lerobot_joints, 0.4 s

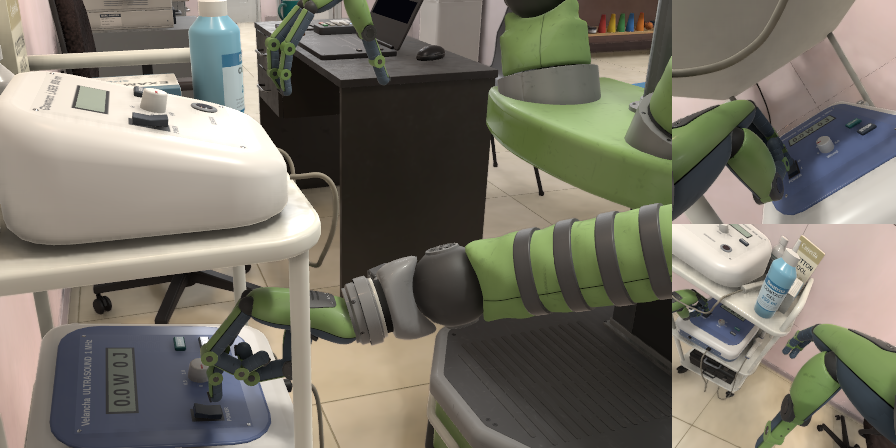R joints -35 25 2 122 -77 37 96, 521 10 830, 0 0 -100, 100 0 0, 118, tips 15 -28 141, 23 110 144, 6 110 144. L joints 65 79 56 106 -24 -34 -70, 743 312 596, 63 -11 -77, -76 13 -64, 0, tips 22 -48 91, 15 -42 145, 7 -34 81. Torso joints 287. Camera 826 917 1025, -29 -87 -39, -95 32 0
{"right_j1.pos": -35.0, "right_j2.pos": 25.4, "right_j3.pos": 2.0, "right_j4.pos": 122.0, "right_j5.pos": -77.3, "right_j6.pos": 37.2, "right_j7.pos": 96.4, "right_grip.pos": 100, "right_thumb_x.pos": 15.1, "right_thumb_y.pos": -27.7, "right_thumb_z.pos": 140.8, "right_index_x.pos": 23.2, "right_index_y.pos": 110.2, "right_index_z.pos": 143.8, "right_middle_x.pos": 6.2, "right_middle_y.pos": 110.4, "right_middle_z.pos": 143.8, "left_j1.pos": 65.4, "left_j2.pos": 78.9, "left_j3.pos": 56.2, "left_j4.pos": 106.0, "left_j5.pos": -23.7, "left_j6.pos": -34.2, "left_j7.pos": -70.3, "left_grip.pos": 0, "left_thumb_x.pos": 21.8, "left_thumb_y.pos": -47.9, "left_thumb_z.pos": 91.3, "left_index_x.pos": 14.9, "left_index_y.pos": -42.2, "left_index_z.pos": 145.3, "left_middle_x.pos": 6.6, "left_middle_y.pos": -33.6, "left_middle_z.pos": 80.9, "t1.pos": 287.1}

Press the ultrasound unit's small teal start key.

{"right_j1.pos": -35.0, "right_j2.pos": 25.2, "right_j3.pos": 2.1, "right_j4.pos": 122.0, "right_j5.pos": -77.0, "right_j6.pos": 37.4, "right_j7.pos": 96.1, "right_grip.pos": 100, "right_thumb_x.pos": 15.1, "right_thumb_y.pos": -27.7, "right_thumb_z.pos": 140.8, "right_index_x.pos": 23.2, "right_index_y.pos": 110.1, "right_index_z.pos": 143.8, "right_middle_x.pos": 6.2, "right_middle_y.pos": 110.4, "right_middle_z.pos": 143.8, "left_j1.pos": 65.1, "left_j2.pos": 88.2, "left_j3.pos": 59.1, "left_j4.pos": 109.4, "left_j5.pos": -33.6, "left_j6.pos": -45.6, "left_j7.pos": -72.5, "left_grip.pos": 0, "left_thumb_x.pos": 22.6, "left_thumb_y.pos": -48.7, "left_thumb_z.pos": 91.8, "left_index_x.pos": 14.9, "left_index_y.pos": -43.2, "left_index_z.pos": 145.3, "left_middle_x.pos": 6.5, "left_middle_y.pos": -33.2, "left_middle_z.pos": 81.1, "t1.pos": 285.6}
